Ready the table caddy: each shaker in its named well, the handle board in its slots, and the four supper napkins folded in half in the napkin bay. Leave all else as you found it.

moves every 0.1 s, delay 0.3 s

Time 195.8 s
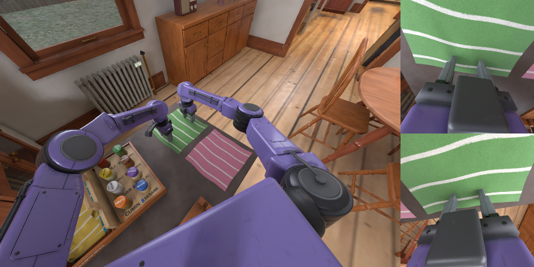C555 R480660388500600500423500564052e542592333 L451658353500600500577500436052e430566281 E475555

R499501500
R499501500500500500497
hold
R500501500500500500497
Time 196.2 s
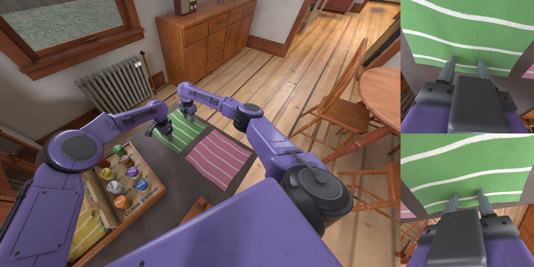C555 R480660388500600500423500564047e542592333 L451658353500600500577500436052e430566281 E475555

hold
R500501500500500500497
hold
R500501500500500500497
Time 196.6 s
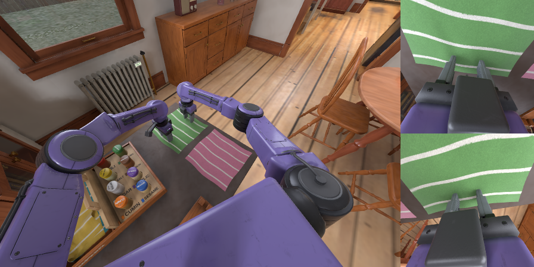C555 R480660388500600500423500564042e542592333 L451658353500600500577500436052e430566281 E475555

hold
R500501500500500500497
hold
R500501500500500500497
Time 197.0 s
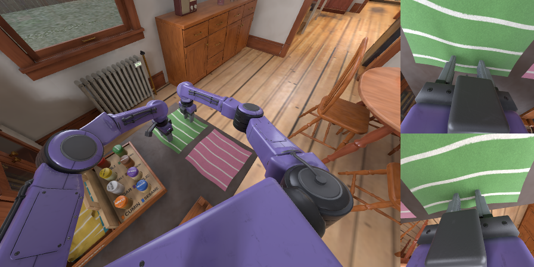C555 R480660388500600500423500564037e542592333 L451658353500600500577500436052e430566281 E475555

hold
R500501500500500500497
hold
R500501500500500500497
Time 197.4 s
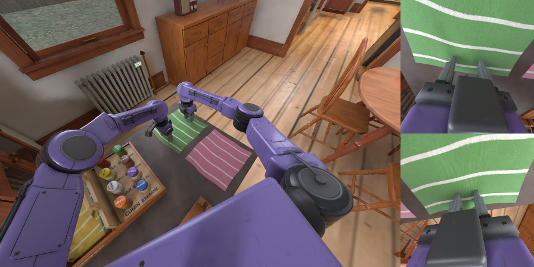C555 R480660388500600501423500564032e542592333 L451658353500600500577500436052e430566281 E475555

hold
R500501500500500500497
hold
R500501500500501500497
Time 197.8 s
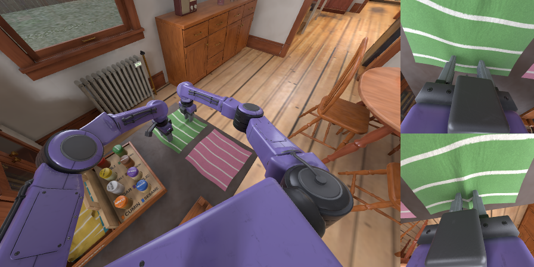C555 R480660388500600501423500564026e542592333 L451658353500600500577500436052e430566281 E475555

hold
R500501500500500500497
hold
R500501500500500500497
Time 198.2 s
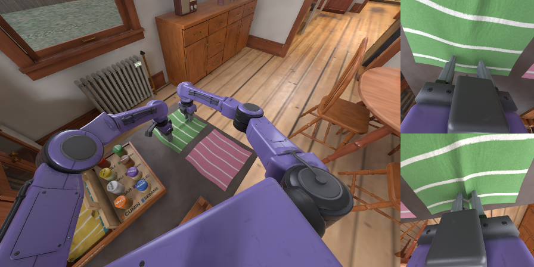C555 R480660388500600501423500564021e542592333 L451658353500600500577500436052e430566281 E475555

hold
R500501500500500500497
hold
R500501500500500500497
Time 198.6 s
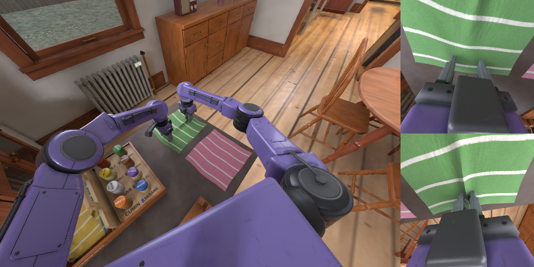C555 R480660388500600501423500564016e542592333 L451658353500600500577500436052e430566281 E475555

hold
R500501500500500500497
hold
R500501500500500500497
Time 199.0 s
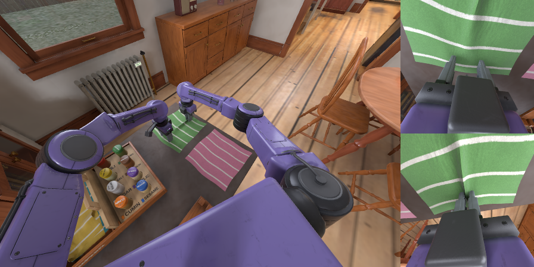C555 R480660388500600501423500564011e542592333 L451658353500600500577500436052e430566281 E475555

hold
hold
hold
hold
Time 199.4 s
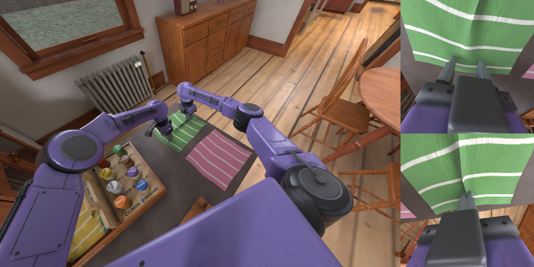C555 R480660388500600501423500564002e542592333 L451658353500600500577500436052e430566281 E475555

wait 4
L500502500
L499505499
L499506499
L499506499
L500504500
hold
hold
L500502500
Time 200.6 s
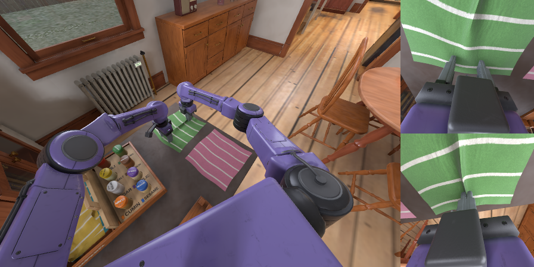C555 R480660388500600501423500564002e542592333 L451659353500600500577500436052e430567281 E475555

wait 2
L500502500500500500497
hold
L500502500500500500497
hold
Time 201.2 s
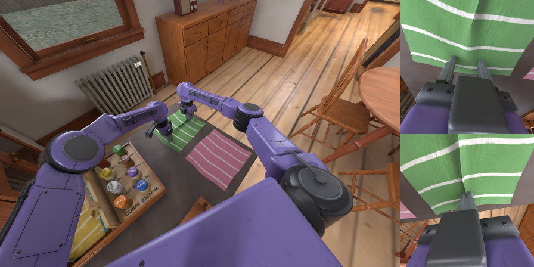C555 R480660388500600501423500564002e542592333 L451660353500600500577500436049e430567281 E475555

L500502500500500500497
hold
L500502500500500500497
hold
